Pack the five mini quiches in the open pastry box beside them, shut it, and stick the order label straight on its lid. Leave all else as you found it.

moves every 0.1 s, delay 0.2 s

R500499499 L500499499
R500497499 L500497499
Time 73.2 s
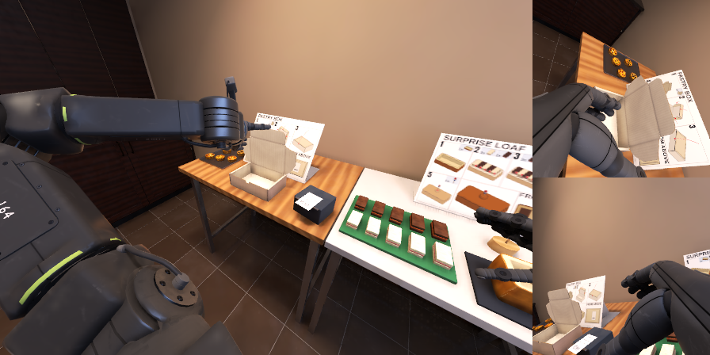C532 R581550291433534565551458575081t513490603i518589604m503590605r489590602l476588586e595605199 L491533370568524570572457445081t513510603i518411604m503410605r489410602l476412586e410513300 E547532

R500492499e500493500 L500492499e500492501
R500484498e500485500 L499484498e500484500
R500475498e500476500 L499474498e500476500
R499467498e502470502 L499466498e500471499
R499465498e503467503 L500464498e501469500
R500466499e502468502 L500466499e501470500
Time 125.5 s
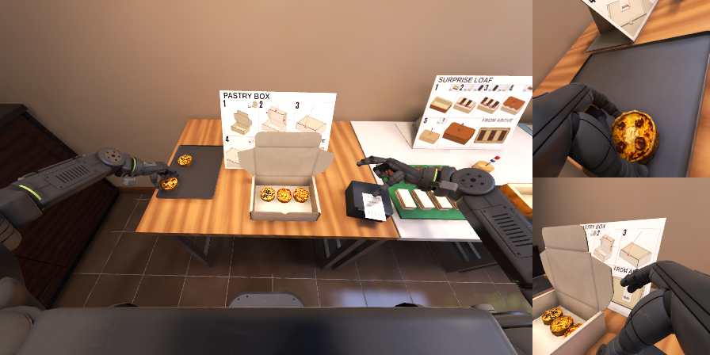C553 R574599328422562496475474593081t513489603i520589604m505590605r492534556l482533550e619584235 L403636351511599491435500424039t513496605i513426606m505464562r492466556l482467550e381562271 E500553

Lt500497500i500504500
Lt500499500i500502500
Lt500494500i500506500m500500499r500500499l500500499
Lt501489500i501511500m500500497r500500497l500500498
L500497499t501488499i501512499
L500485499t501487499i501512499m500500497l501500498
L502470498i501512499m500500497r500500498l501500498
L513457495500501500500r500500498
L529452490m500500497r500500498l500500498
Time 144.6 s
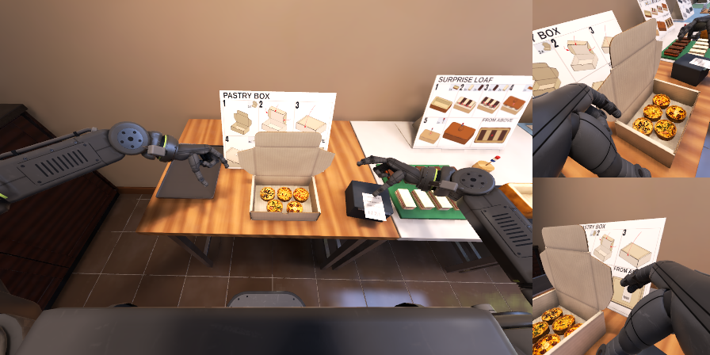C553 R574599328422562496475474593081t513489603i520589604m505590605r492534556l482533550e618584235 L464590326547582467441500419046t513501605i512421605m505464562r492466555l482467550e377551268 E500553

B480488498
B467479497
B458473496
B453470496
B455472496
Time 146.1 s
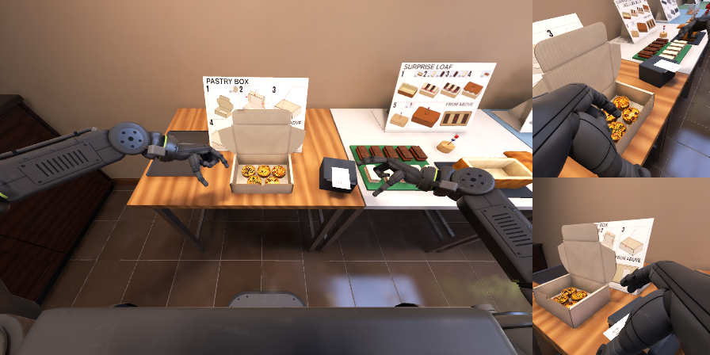C553 R574599328422562496475474593081t513489603i520589604m505590605r492534556l482533550e619583235 L464590326547582466441500419046t513501605i512421605m505464562r492466555l482467550e378551268 E500553

hold
L500500500
L501499504501498500500
L503498514502494500500e504510506
L504498528503489499500e508518511
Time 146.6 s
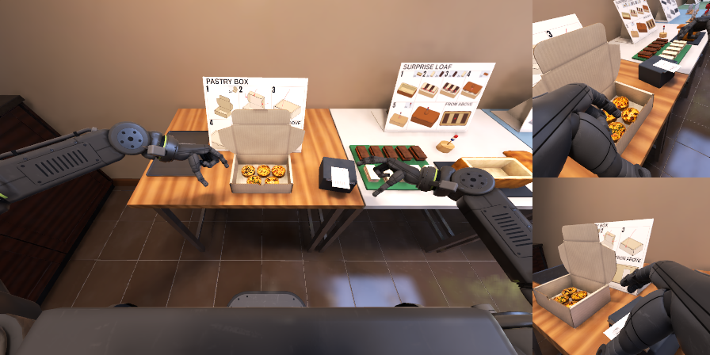C553 R574599328422562496475474593081t513489603i520589604m505590605r492534556l482533550e619584235 L464590326547582466441500419046t513501605i512421605m505464562r492466555l482467550e378551268 E500553

L504497542503483497500e511529513
L502496554503476493500e515535515
L496495563503469489500e517545511
L486497568502462485500e519552506
L472501569500457482500e521558499
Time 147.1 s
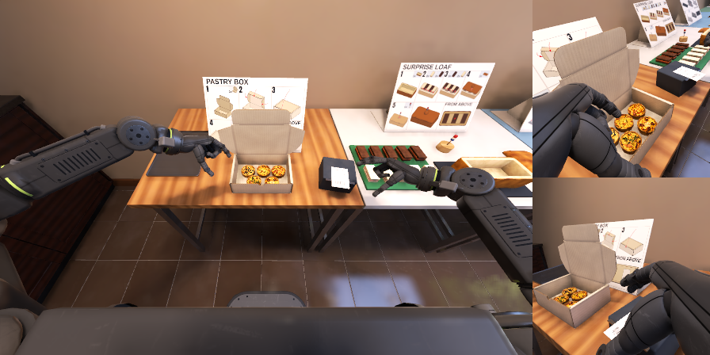C553 R574599328422562496475474593081t513489603i520589604m505590605r492534556l482533550e618584235 L465590337553582476453504412046t513501605i512421605m505464562r492466555l482467550e380558272 E500553

L456507564498454480500e521559492
L444515556496454480500e520556486
L438521543496457481500e518550482
L441523530496464484500e515540482
L454519518497473489500e511529485
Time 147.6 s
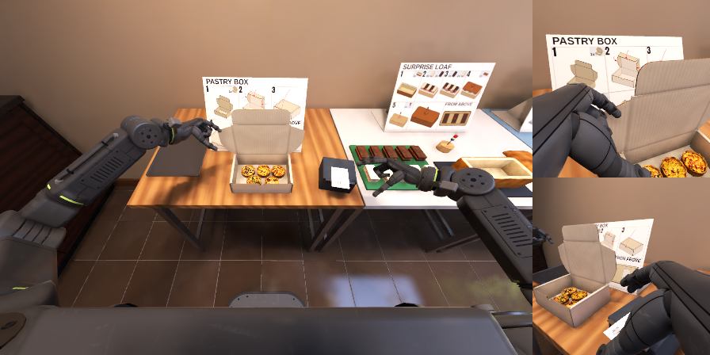C553 R574599328422562496475474593081t513489603i520589604m505590605r492534556l482533550e618583235 L456589363573568508504507400046t513501605i512421605m505464562r492466555l482467550e387577272 E500553

L470513509
L485507504
L494503501500496499500
hold
hold
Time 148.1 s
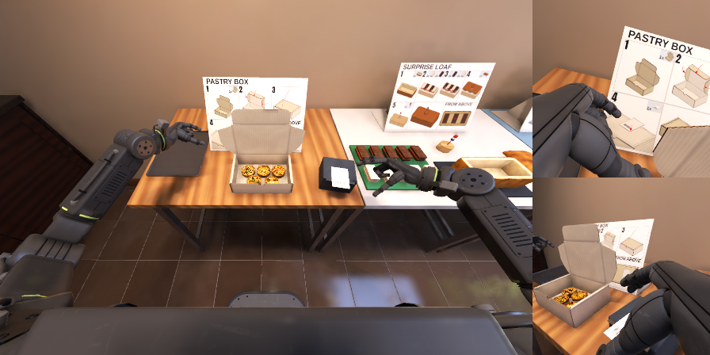C553 R574598328422562496475474593081t513489603i520589604m505590605r492534556l482533550e619583235 L441595372576558530537500407046t513501605i512421605m505464562r492466555l482467550e391588267 E500553

hold
R489494506502501499500t500501500i500496501m500498500 L506499505t500499500i500501500
R477489514503502498500t500507501i500490501m500493500 L512499511t500493500i500507500
R463481525506503497500t500511501i500486501m500488500 L515499515t500489500i500511500
R452477532507504496500t500515501i500488500m500488500 L514499514t500489500i500511500
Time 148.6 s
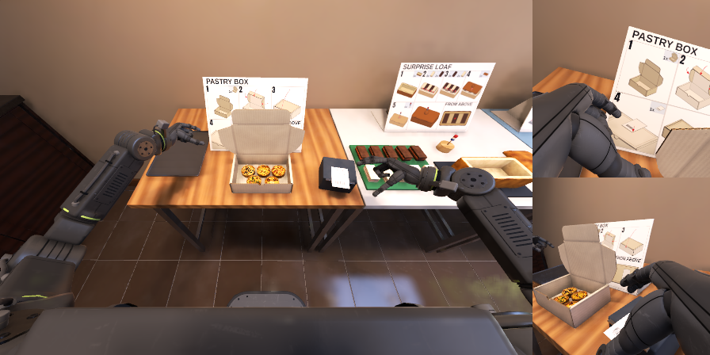C553 R574598329422562496475474593081t513490603i520588605m505589605r492534556l482533550e619583235 L440596372576557532539500408046t513500605i512421605m505464562r492466555l482467550e392588267 E500553

R445473537509505495500t500513500i500489500m500488500 L509499509t500490500i500511500
R442471538509505495500t500512500i500489500m500488500 L505499504t500491500i500505500
R441469538510506495500t500513500i500489500m500488500 Lt500493500i500506500
R440469538510506495500t500508500i500495500m500488500 Lt500500499i500504499
R440469539510506495500t500504500i500495500m500495500 Lt500496499i501510498m500500498r500500498l500500499
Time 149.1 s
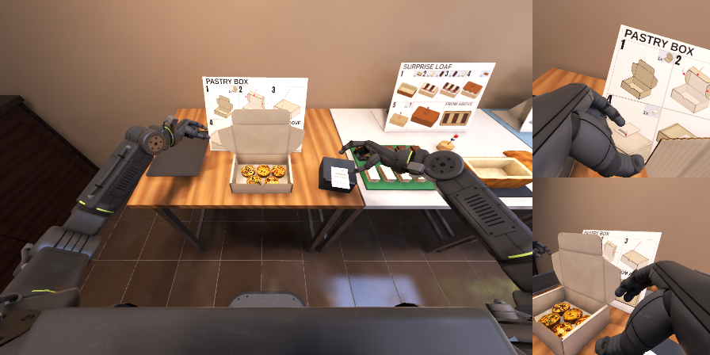C553 R557591341425566505477468592050t513508604i520568606m505571605r492534556l482533550e618582247 L445596377575557532539500408023t513486605i512436606m505464562r492466555l482467550e396590272 E500553

R439469540510505495500t500503500m500496500 Lt500501500i500501500m500500501r499500500l500501500
R439469540510505495500t500501500i500499500m500499500 Lt500496500i500503500m500499500r499500500l500500499
R439469540510506495500t500508499i500496499m500494499r500500499l500500499 Lt500500501i500497501m500500501r500500501l500500501
R439469540510506495500t500502500i500499500m500499500r499500500l501500500 Lt500498500i500502500
R439469540510506495500t500506499i500496499m500497499r500500499 Lt499500500i500498500
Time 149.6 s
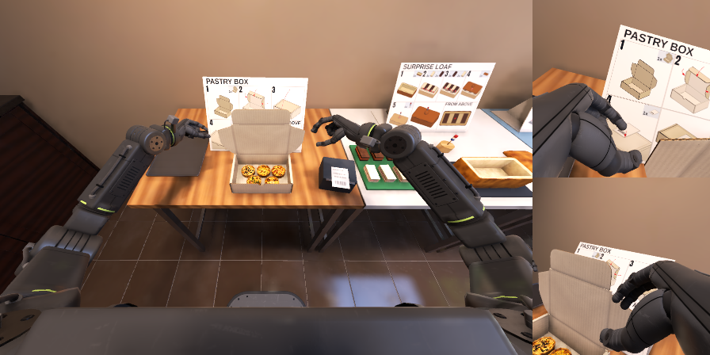C553 R535581356430570517480459589031t513517605i520560606m505561605r492534556l482533550e608585269 L445596377575557532539500408017t513482604i513442605m505464562r491466555l482467550e396590272 E500553

R440470539510506495500t500498500i500501500m500502500r500500501
R443472537509505495500
R453477530508505496500
R465482522506504497500 Lt501500500
R479489512
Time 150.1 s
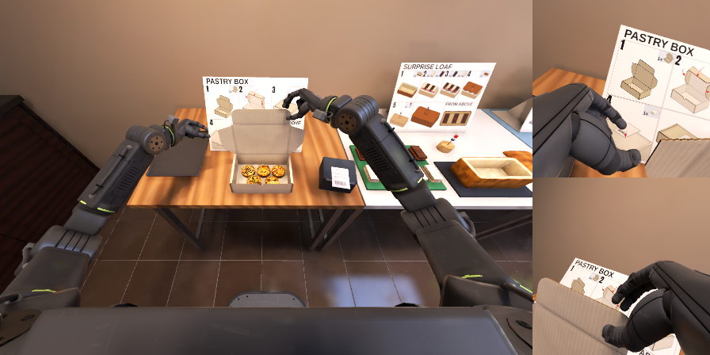C553 R513570372437571530483450585026t513520604i520559605m505559605r492534556l483533550e589586289 L445596377575557532539500408017t512481604i513441605m505464562r492466555l482467550e396590272 E500553

hold
hold
hold
hold
hold
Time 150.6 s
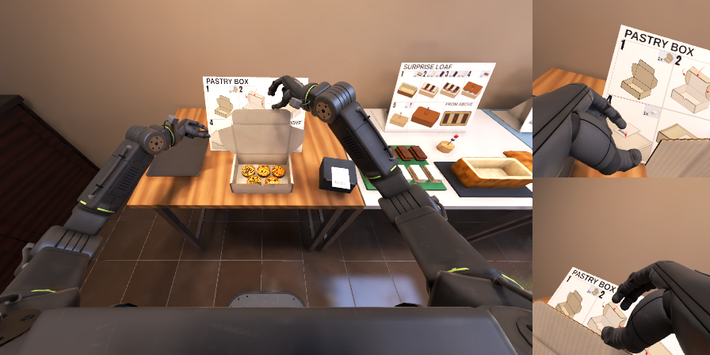C553 R504565378440571535484446583028t513519604i520559605m505560605r492534556l483533550e579585295 L445596377576557532539500408017t513481604i513440605m505464562r492466555l482467550e396590272 E500553

hold
R501499499
hold
L502499498
hold
hold
L501499499
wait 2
R501507499t500504500i500496500m500496500
R501515499
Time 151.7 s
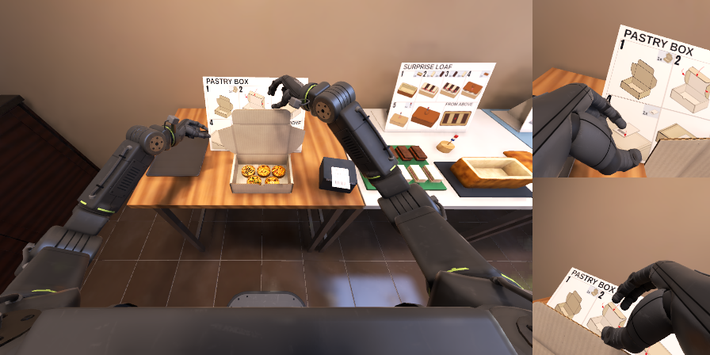C553 R504565378440571536485446583028t513519604i520559605m505560605r492534556l483533550e579585295 L445596377576557532539500408017t513481604i513440605m505464562r492466555l482467550e396590272 E500553

R501523499t500504500i500496500m500496500
R501526500t500504500i500496500m500496500
R501525500i500496500m500496500
R501521499t500503500i500496500m500496500
R501514499t500503500i500496500m500496500
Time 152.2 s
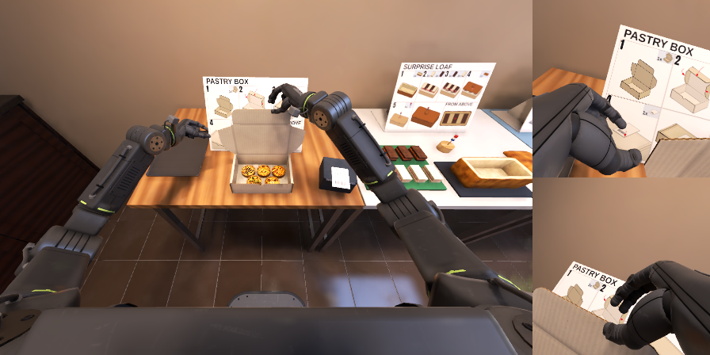C553 R504572378440571536485446583018t513524604i520554605m505554605r492534556l483533550e579587293 L445596377576557532539500408017t513481604i513440605m505464562r492466555l482467550e396590272 E500553

Rt500503500i500496500m500496500
Rt500504500i500495500m500495500
R501503499500501500500i500495500m500495500
Rt500504500i500501500m500495500
Rt500504500i500501499m500495500
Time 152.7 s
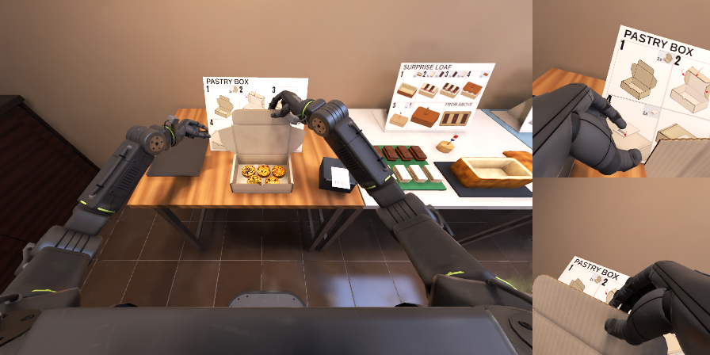C553 R504576378440571536484446582007t513529604i520549606m505548605r492534555l483533550e580589292 L445596377576557532539500408017t513481604i513440605m505464562r492466555l482467550e397590272 E500553

Rt500503499i499496499m500499499r500500499
R500503498501500501500t500507497i499492498m500498498r500500498l500500498
R501505492506500502500t501512495i498489497m499497497
R501506484511500503500t501512495r500500498l500500498
R501510478516500504500t500512496m499496499r500500498l500500498
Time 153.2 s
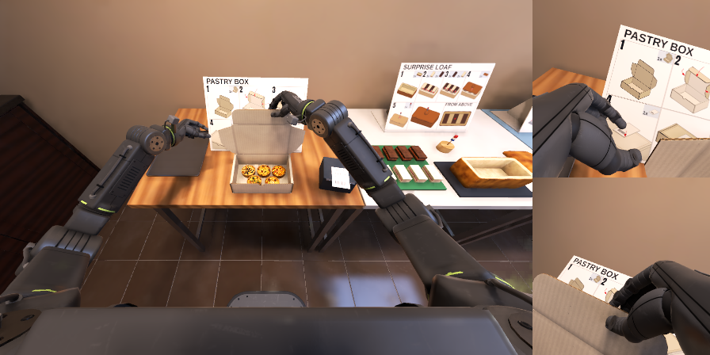C553 R504576378440571537485445582002t513531604i520548606m505543604r492534554l482533549e579590292 L445596377576557532539500408017t513481604i513440605m505464562r492466555l482467550e397590272 E500553

R501514475519500504500m500497499r500500498
R501519477520499504500i498490496r500500498l501500498
R501525480521499505500t500512496m500497498r500501498
R501531484520499505500i499490497l500500498
R501536489520500505500
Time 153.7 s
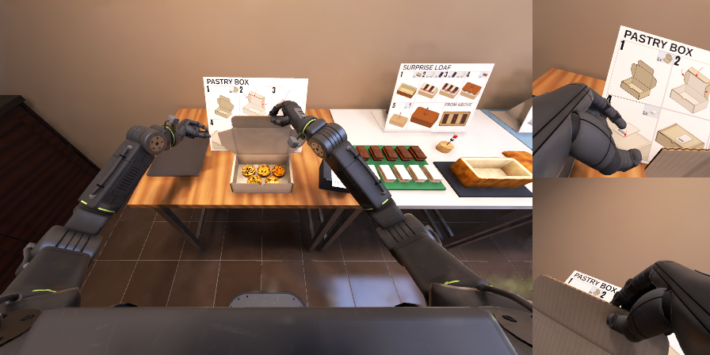C552 R505578371438560551487428568000t514533603i519547606m505542604r492536550l482533546e581598284 L445596377576557532539500408017t513481604i513440605m505464562r492466555l482467550e397590273 E500553

R501538494520500506500r500499499l500500498 L501501502
R500534497520499505500i498492497m500492497l500501499
R500530499520499504500i498494497l500501499
R500527501517500504500t502512495i498496498
R500521502512500503500
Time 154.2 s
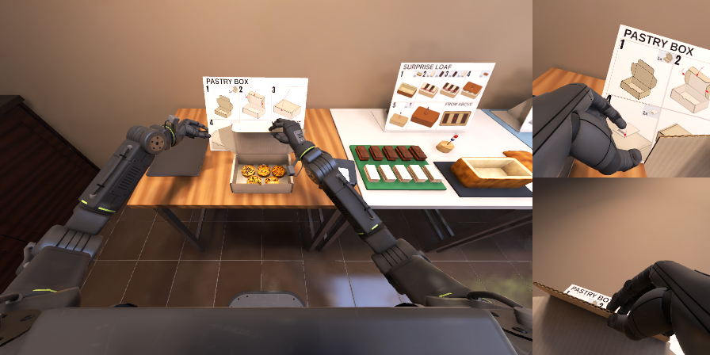C553 R505588367435540565492412546000t512533604i520544605m506548606r492536548l482534544e578608271 L445596377576557532539500408017t513481604i513440605m505464562r492466555l482467550e397590273 E500553

Rt502511495i498493497m498488495r500500499l500501499
hold
hold
R500506501
hold
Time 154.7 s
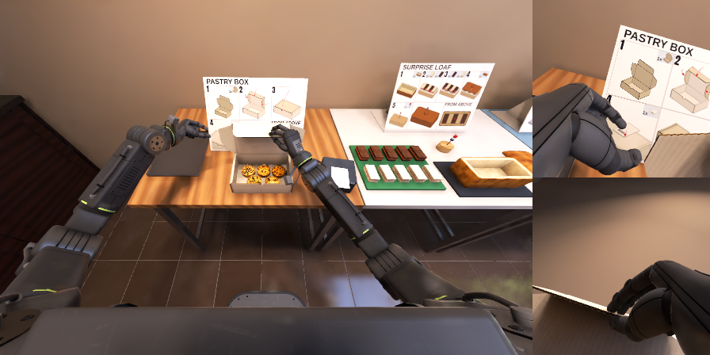C553 R505592368434527570495406532003t511533603i520545605m506553607r492536547l482535543e575611269 L445596377576557532539500408017t513481604i513440605m505464562r492466555l482467550e397590273 E500553

R500504501497500499500i499494498
R500496497491500498500t503505498i499499499m499491496r500499501l500500501
R500486492484500497500t503494500i500508500m499500497r500498505l501499504
R500476485480500496500t502487501i501513500m499506498r500498507l501498506
R501469478479500496500t502486502i501514501m499507499r500499506
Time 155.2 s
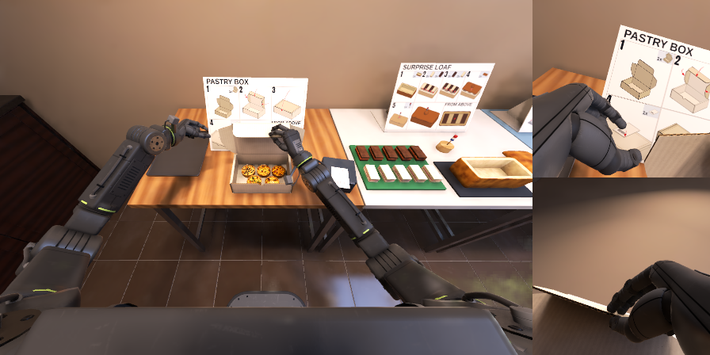C553 R504592368434530569494406535004t510533603i520545605m506553607r492536547l482535543e575611269 L445596377576557532539500408017t513481604i513440605m505464562r492466555l482467550e397590273 E500553

R506468475479501499500t500490501m500506500r500499504l500499503
R513472476479503502500t500496500i499504500r500500503
R520482483479506507500r500500502l500500501
R526492490479508510500m500499500l500500501
R530499496479509512500
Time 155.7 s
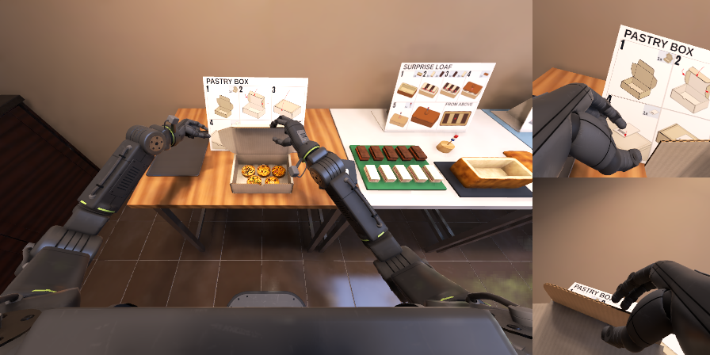C553 R506582360436549559493420559028t513519604i520560605m505560605r492534555l482533549e579610267 L445596377576557532539500408017t513481604i513440605m505464562r492466555l482467550e396590272 E500553

R532503499479510512500
R532504500479511512500
R532505500479511512500
R532505501479511512500
R533505501479511513500
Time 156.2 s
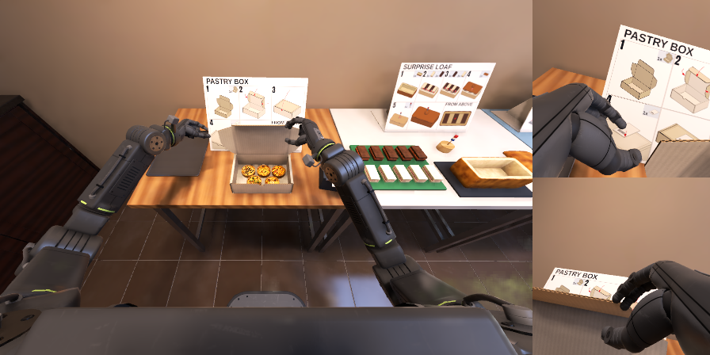C553 R516582359435554553510437577028t512519604i520560605m505559605r492534556l482533550e578612263 L445596377576557532539500408017t513481604i513440605m505464562r492466555l482467550e396590272 E500553

R533505501479511513500e501499501
R533506501479511513500
R533506502480511512500
R533507503479510512500
R533509509479509512500
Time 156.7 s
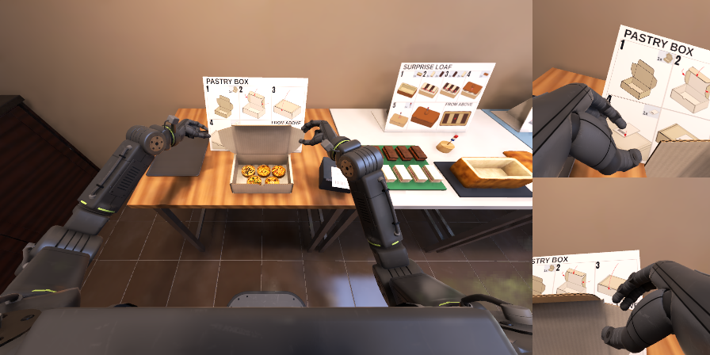C553 R529585359432557546532467589028t512519604i520560605m505559605r492534556l482533550e577613263 L445596377576557532539500408017t513481604i513440605m505464562r492466555l482467550e396590272 E500553

R533513518479507512500
R528519533483503509500
R522525546488498506500
R514525547493495503500
R509521541497494501500
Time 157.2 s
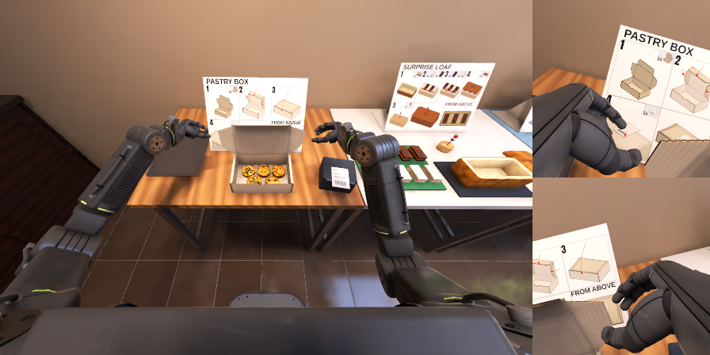C553 R541590366427557537543496590028t512519604i520560605m505559605r492534556l482533550e578610267 L445596377576557532539500408017t513481604i513440605m505464562r492466555l482467550e396590272 E500553

R505513526
R502506514
R501502505501499500500
hold
hold
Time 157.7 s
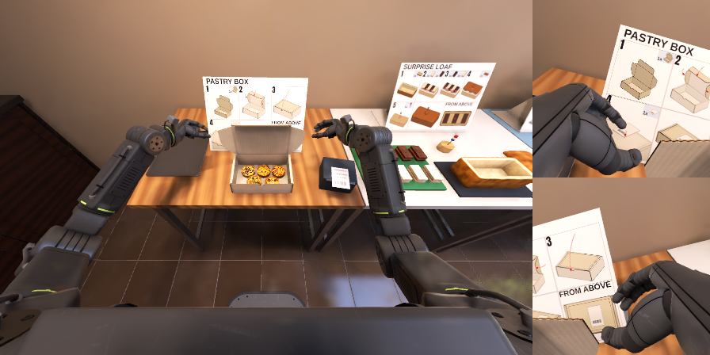C553 R543596378424558530537501593028t512519604i520560605m505559605r492534556l482533550e578605275 L445596377576557532539500408017t513481604i513440605m505464562r492466555l482467550e396590272 E500553

hold
R492499499t500502500i500498500m500497500 L509499499t500497500i500501500
R483499498t500504500i500496500m500495500 L517499499t500495500i500504500
R475499498t500504500m500495500 L526500499
R472499498t500504500i500496500m500495500 L529500499501501500500t500496500i500504500
R474499498501500500500t500504500i500496500m500495500 L528500499t500496500i500504500
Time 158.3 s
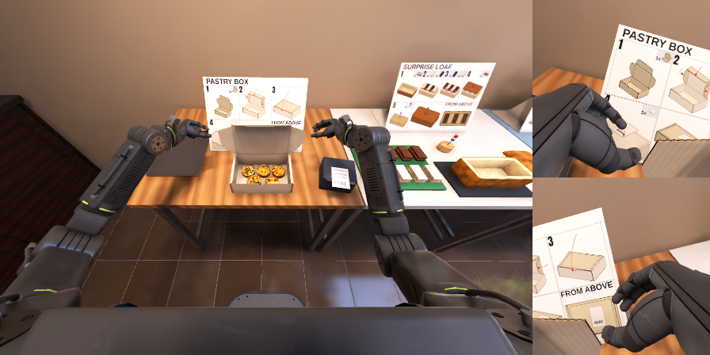C553 R542596378424557530537500593024t513521604i520558605m505557605r492534556l482533550e577605276 L447596377576557532539500408014t513479604i513442605m505464562r492466555l482467550e397590273 E500553

R478499498i500496500m500495500 L523499499i500504500
R485499498t500503500i500496500m500495500 L516499499t500496500i500504500
Rt500504500i500496500m500495500 Lt499496500i500504500
Rt500504500i500496500m500495500 Lt499496500i500504500
Rt500504500i500495500m500495500 Lt499496500i500504500
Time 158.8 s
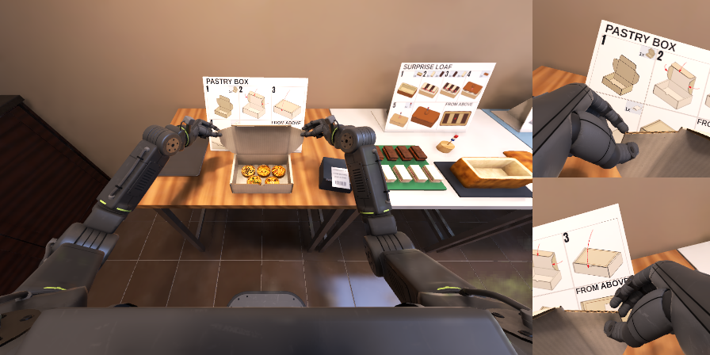C553 R533596378424557531537500593012t513526604i520552605m505549605r492534556l482533550e572606277 L456596377576557532538501408005t513473604i513448605m505464562r492466555l482467550e402593275 E500553

Rt500504500i500495500m500495500 Lt500496500i500504500
Rt500499500i500495500m500499499 Lt500495500i500505500
Rt500501500i500496500m500498499 Lt500495500i500505500
Rt501506498i500499499m500495498r500500499 Lt500499500i500503500
Rt501512496i499497498m499493497r500500497l500500498 Lt501494497i501506497r500500499l500500499
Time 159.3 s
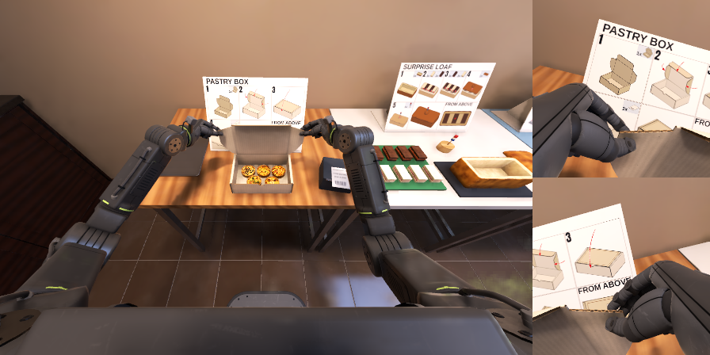C553 R532596378424557531537499593003t513529605i520545605m505545606r492534556l482533550e572607277 L457596377576557532538501407000t512468605i513453606m505464562r492466555l482467550e403593275 E500553

R500500498500501500500t502514495i499497498m499492496l501500498 L501500498500499500500t501489496i502511495m500500498r500500498l500500498
R498502493500505500500 L503502493500494500500t502485494i502513494m500500497r500500497l501500498
R496504486500511500500m499491496r500500498l501501498 L505503487500489500500t502484494i502510495l501500498
R494504481500516500500i499497498m499491495r500500498 L507503481500484500500t502485494i502508495m500500497r500500498l501500498
R492504479500519500500r500500498l500500498e482516481 L510503479500481500500i502509495m500500497r500500498
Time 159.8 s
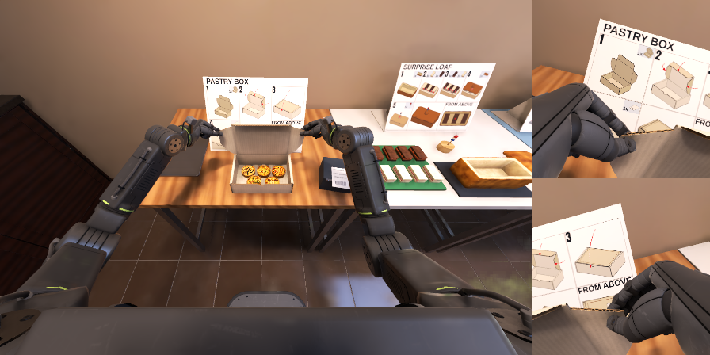C553 R532596378424557531538499593000t513532604i519543604m505544606r492534553l483533548e572607276 L457596377575557532539501408000t512468605i514457605m505464560r492466554l482467549e403594275 E500553

R488503480499520500500r500500498l500500498e484514483 L512503480500480500500i502512494r500500498l500500498
R485502481499520500500e486510487 L514502481500479500500t503492497m500500497r500500498l500500498
R481502483500520501500t502510497m499489495r500500498l500500498e484508490 L518501483500479500500
R478502484500520501500e482506494 L521501484500479499500t504494498m500500498r500500498l500499498
R476501487500521501500t503507498i499494498m499488494r500500498l500501499e480504498 L523501487500479499500
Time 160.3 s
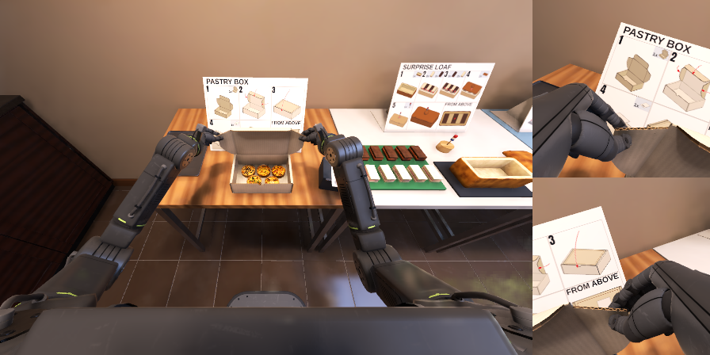C553 R530597372434558548558499582000t511534603i519544604m506546606r492534550l482533545e566612270 L459597371566558548559501419000t511462602i513452606m506464556r492467551l482467546e409602270 E500553

R476501489500520501500t502509497i499493498m498491495r499501498l500501499e474504500 L524501489500480499500m500499498r500499498
R477502490501517500500e472504498 L524502490501483499500
R478504489503513500500t499512496i499494498m498492496l500501499e473506493 L523504489503486500500t500491497l500499499
R482508484505508500500i499494498m500494498r500501499e483508484 L517508484505491500500
R486512480506504500500e493510477 L512511480506495500500t498489496r500499499
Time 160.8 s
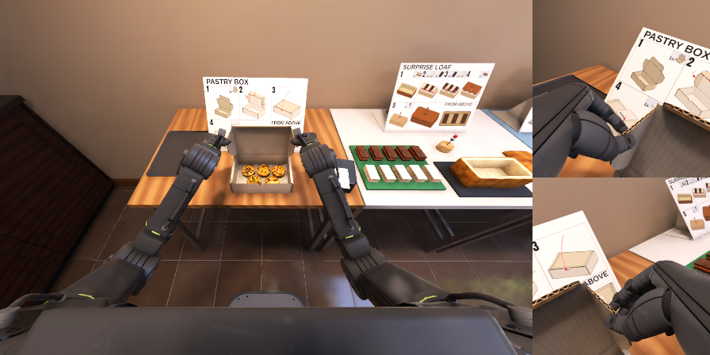C553 R523597367448557563577500564000t515531604i520545605m505543605r491535548l482534543e559614269 L466597367552557564578501437000t514465604i514453605m506463553r492466548l482466544e423609270 E500553

R490515478507501501500t496513495r500501499 L507515478507499499500
R493518477507499501500t498513495m499492496 L505518477508501499500
R494521478508498501500e515508471 L504520478508501500500e491509470
R494523480508498500500e523505475 L504522479508501500500i503517494r499499500e492508470
R495524481508498500500e528503480 L503524481507502500500
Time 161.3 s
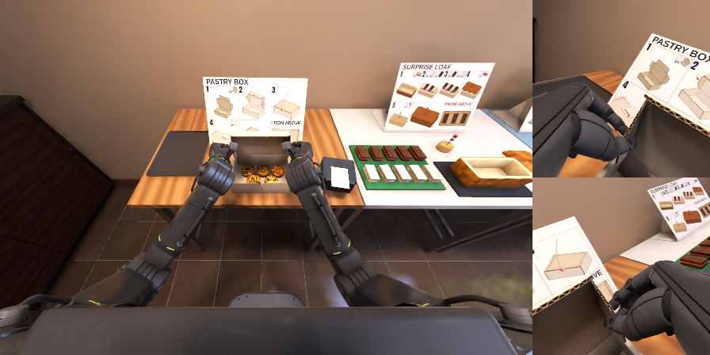C553 R520600361454551572582495556003t515531605i520549606m505545607r491536547l482535543e555618260 L470600360545551573583505444000t514467605i513451606m506462553r492465547l482465543e426614263 E500553

R496525482507498500500e524502479 L503525482507502500500
R497526484507498500500e518502477 L501526484507502500500
R499526485507498500500 L499527485507502499500
R501527487507498500500 L498527487507501499500
R502525488506498500500 L497525489507501500500
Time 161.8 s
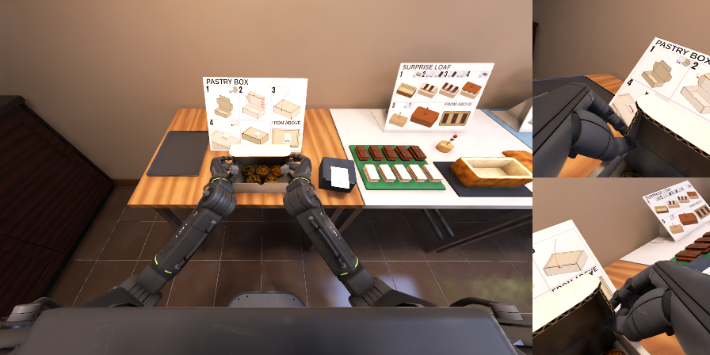C553 R520608354454543578583489555004t515531604i521550606m505545607r491536547l482535543e563620251 L470608353545544578583512445000t514467605i513451606m506463553r491464547l482465543e423617252 E500553

R501518491504498500500 L498518492505501500500
R500511495t502513495i497490496 L499511495
hold
hold
hold
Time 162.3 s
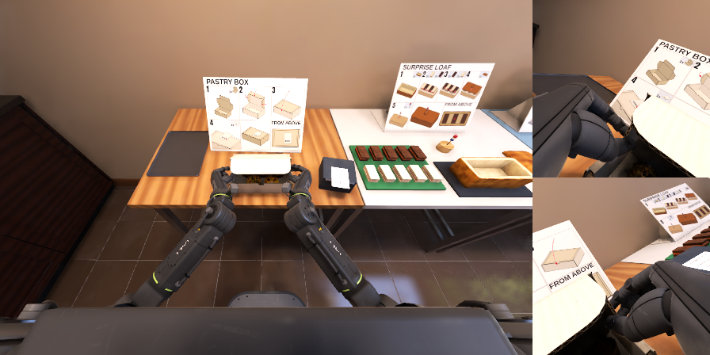C553 R521615350453537580582484555003t513531604i521549606m505545607r491536547l482535543e565621243 L469615349546537581583516446000t512468605i514453606m506463553r491464547l482465543e423618243 E500553

hold
Rt503511497i499493498m499492496 Lt500493498i501508497
Rt503510497m500493496 Lt501500500i500501500
Rt503509497i499494498 Lt500501500i500499500
Rt502508498m500494497 Lt500502500i500499500
Rt500507498i499494498r500500501 Lt499502500i500499500
Rl500500501 Lt500503500i500498500
Ri500495498 Lt500508500i499492499m500500502r500500501l500500501
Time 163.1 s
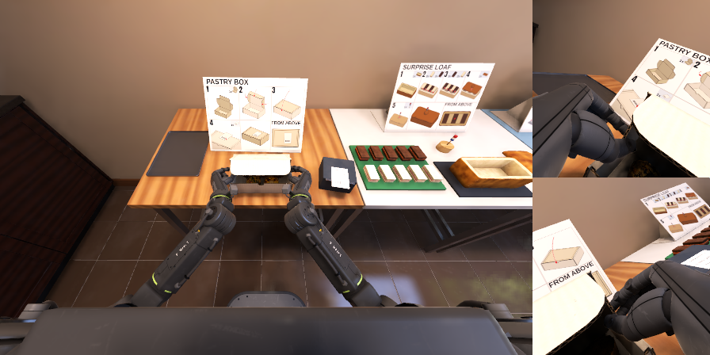C553 R521616350453537580582484555003t516531605i520548606m506545606r491536547l482535543e566621243 L469616349546537581582516446001t512469605i513450606m506463553r491464547l482465543e423618242 E500553

Rr500500501 Lt500513500i499486498m500501506r500502505l500502505
Rt500506498i499495498 Lt500513500i499483498m500500505r500501504l500501503
Rl501499501 Li500490499m500500505
Rm499495498r500500501 Li500498500m500500504r500500502l501501502
Li500503501l501501503
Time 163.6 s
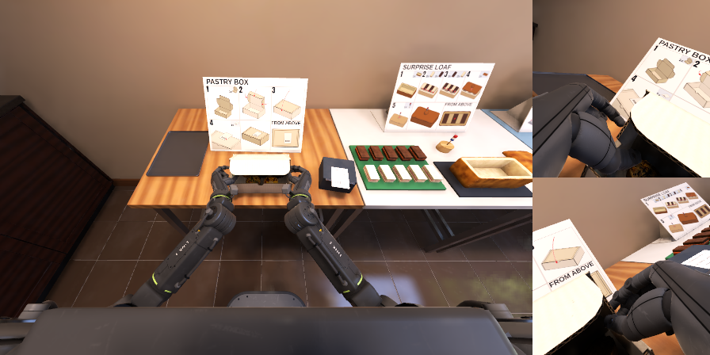C553 R520616350453537580582484555003t516530605i520548606m506544606r492536548l482535544e566621243 L469616349546537581582516445022t512483605i512434604m506463558r491466551l482466546e423618242 E500553

L499501494i500503501m500500502
Rm500496498 L498502485r500500502
L490502477l500500501
L477498473r500500502e474492476
L470490477500502504500
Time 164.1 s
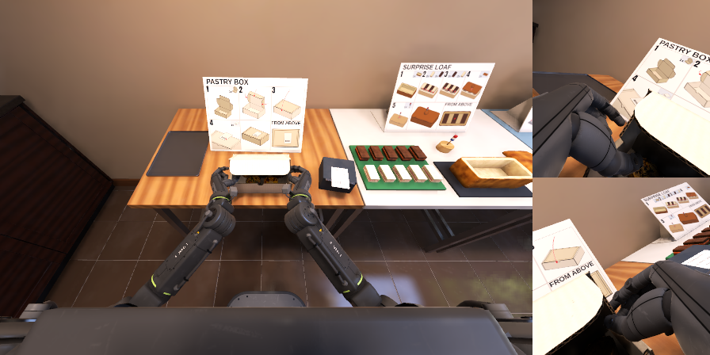C553 R520616350453537580582484556003t516530605i520548606m505544606r492536549l482534544e566621243 L469617348546537581582516445024t512485605i512436605m506463562r491466553l482467549e422618241 E500553

L472481483499504511500
L483475491499506517500
R500500499 L496472496499508522500
L506472500499509524500
L512472501498509525500
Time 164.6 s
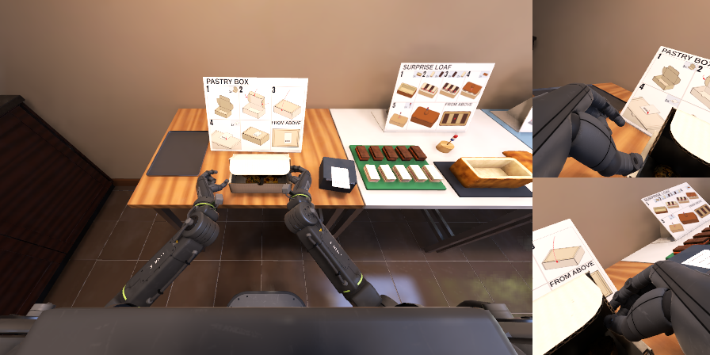C553 R521616350453537580582484556003t516530605i520547605m505544606r492536549l482534544e566621243 L460612340545543578578524442024t512485605i512436605m506463562r491466555l482467550e411613236 E500553

L515473502498509526500e488489533
L516473502498509526500
L517473502498510526500
L518473502498510525500
L522473503498510525500
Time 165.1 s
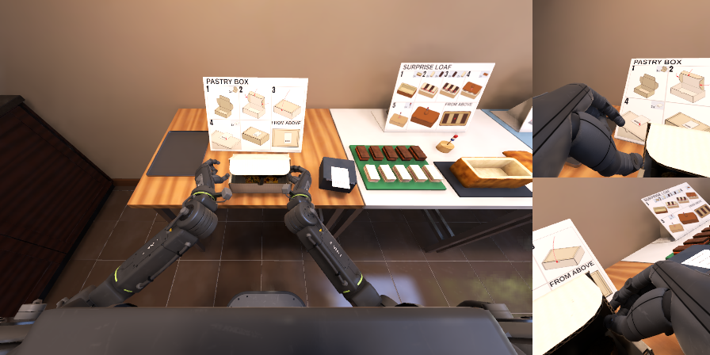C553 R520616350453537580582484556003t516530605i520547605m505544606r492536549l482534544e566621243 L464602341537558572559545433024t512485605i512436605m506463562r491466555l482467550e406609246 E500553

L529473504498510525500t502500500e522502535
L540476508498508523500e546514532
L555480512499507518500t507500500e572525526
Rt497506498m500498499 L563489515t510500500e586528517
Rt494505498m500498499 L565499517500502506500t511499500e582522512
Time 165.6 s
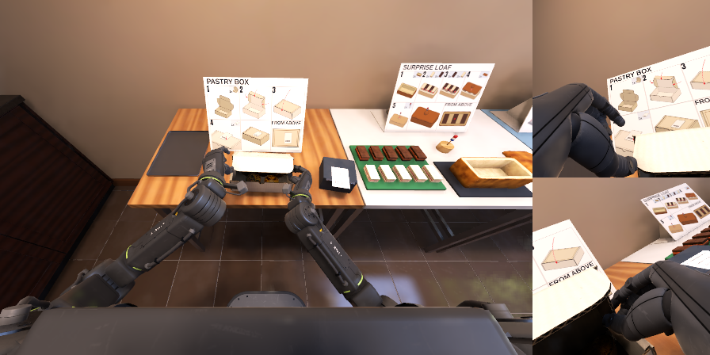C553 R521616350453537580582484555003t518531604i520551606m505542605r492536549l482534544e566621243 L473593342524571567534558426023t504485604i512436605m506463562r491466555l482467550e410608259 E500553

Rt495506498i501500500 L551508513500501502500t501500500e560514505
Rm500496498 L533516508e533507499
L517518504t498500500
L506514502
Rt496507498i499500500m499497499 Lt499500500
